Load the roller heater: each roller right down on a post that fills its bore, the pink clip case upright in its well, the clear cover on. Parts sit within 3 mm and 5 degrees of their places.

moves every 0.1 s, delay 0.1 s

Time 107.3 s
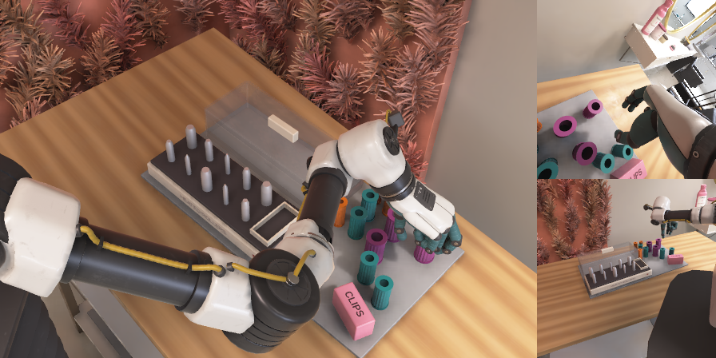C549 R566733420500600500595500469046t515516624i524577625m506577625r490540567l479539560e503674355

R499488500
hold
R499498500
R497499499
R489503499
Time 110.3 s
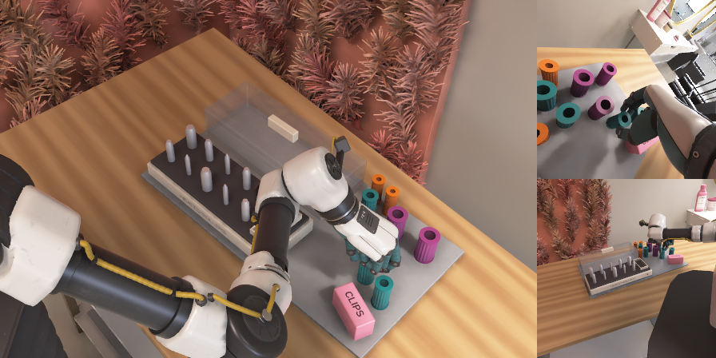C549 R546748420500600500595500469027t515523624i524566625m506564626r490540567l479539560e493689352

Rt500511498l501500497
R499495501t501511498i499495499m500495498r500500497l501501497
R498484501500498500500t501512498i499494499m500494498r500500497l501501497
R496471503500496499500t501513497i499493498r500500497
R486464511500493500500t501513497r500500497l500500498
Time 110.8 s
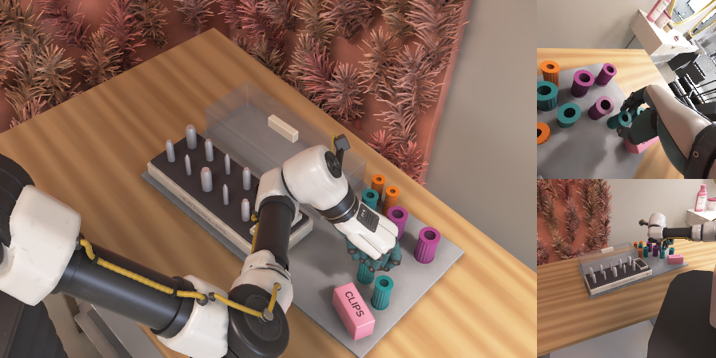C549 R546746420500600500595500470024t515527624i524566625m506565625r490540562l479540556e494687351

R475465520500491500500t501514496i499492497m500493497r500500497l500500498
R465471528499489500500t501513496i499493498l500500498
R459478534499487500500t501515496i499492498r500501497l500501498
R456482537500487501500t501517495i499491498m500492497l500501498
R456484537500487500500t502518495
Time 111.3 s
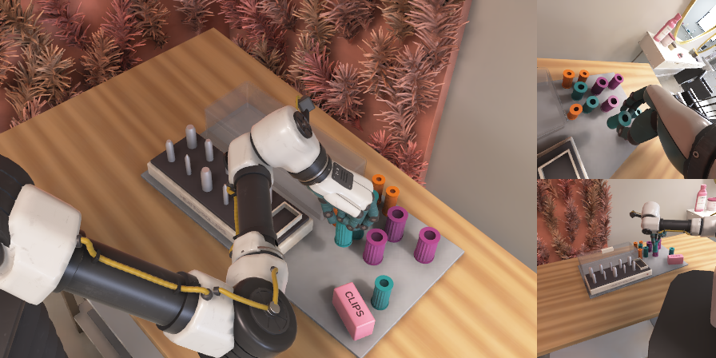C549 R535731429501600500599499484023t515527624i524565625m506564624r490540559l479540553e494688354

R456485536500487500500r499501499l500501499
R456485535500487500500
R457484535500488500500
R457485535500488500500r500502499
R456488535500487500500
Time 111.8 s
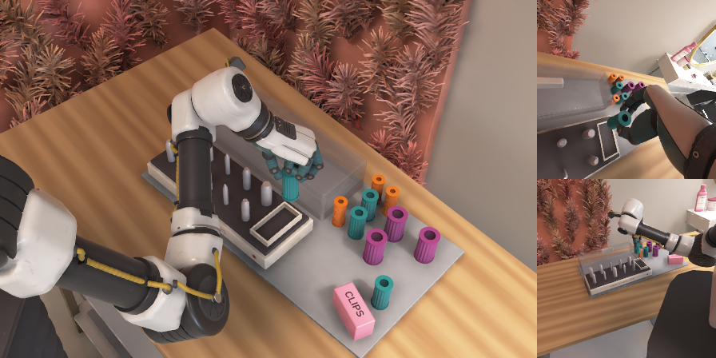C549 R510723449501600500600499509023t515527624i524565625m506564625r490541556l478542551e472703372

R459492533500488500500
R469501525500490500500
R481510514501493500500
R491509505
hold
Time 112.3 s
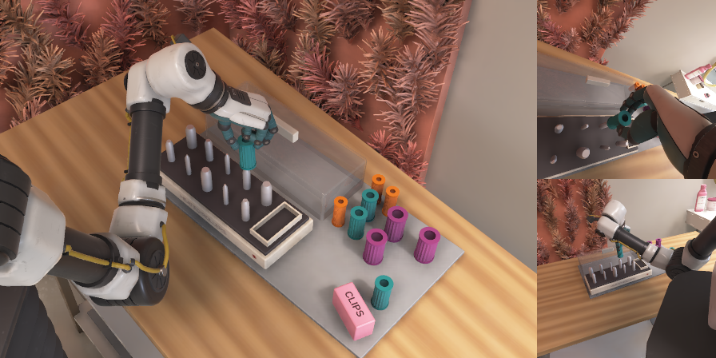C549 R493721463501600499596500527023t515527624i524565625m506564625r490543556l478542551e453708385

hold
hold
hold
R499505500
R500511500
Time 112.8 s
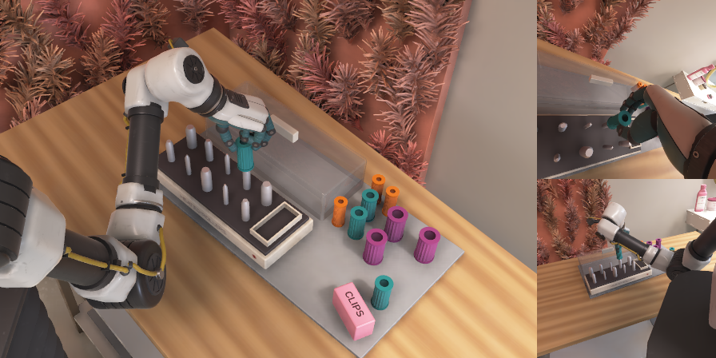C549 R492723464500600501596499529023t515527624i524565625m506564625r490543556l478542551e452708385

R500517499
R500519499
R499521499
R499521499
R499516499500500500500
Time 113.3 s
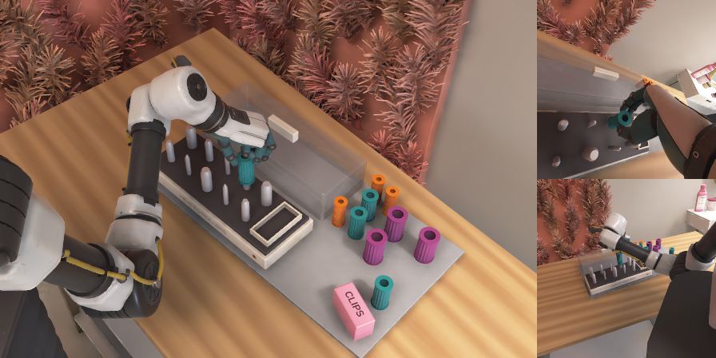C549 R493732464500600500596500529023t515527624i524565625m506564625r490543556l478542551e451709382

R499511499
R499506499
hold
hold
Rt502513497i498493498m499494498
R499498500t501505499i499498499m500498499
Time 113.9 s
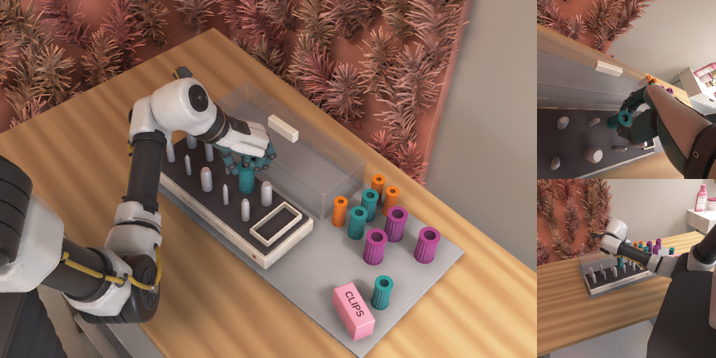C549 R493738464500600500596500529023t515527624i524565625m506564625r490543556l478542551e450710380

Rt500499500i500501500m500501500
R499496500t500497500i501503500m501503500
R500487500500499500500t500495500i501505500m500505500
R504479499500497500500t500493500i500508500m500509500r500498504l501498502
R516480498500494500500t500495500i499506500m500507500r500499504l501497503
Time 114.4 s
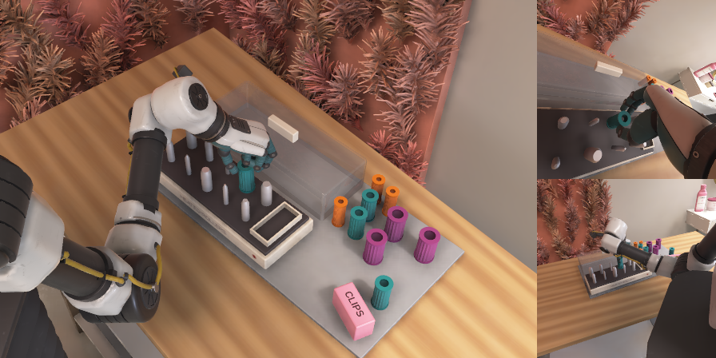C549 R493736464500600500596500529030t515524624i525569625m507568625r490543556l478542551e451710381

R529486496500491500500t500498500i499503500m500504500r500498507l501498506
R542494495500488500500r500500504l500499505
R548501494500486500500r500500503
R551505494500485500500r500500502l500500502
R551505494501485500500r500500502
